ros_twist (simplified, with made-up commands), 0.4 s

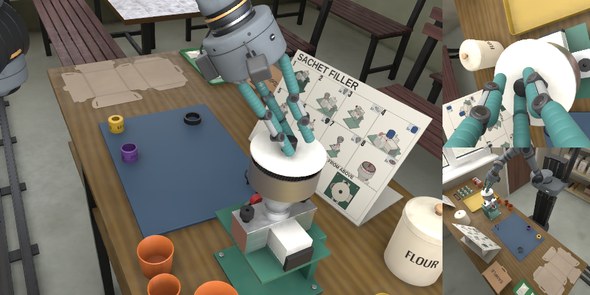R 585 -328 352, 41 -36 -84, -89 -37 -27, 27. Base. Camera 204 -689 710, 45 66 -60, 85 -52 7

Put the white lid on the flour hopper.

twist: {linear: {x: -0.001, y: 0.003, z: -0.018}, angular: {x: 0.00, y: 0.00, z: 0.00}}
gripper: {position: 0.000}
cmd_vel: {linear: {x: 0.000, y: 0.000}, angular: {z: 0.000}}
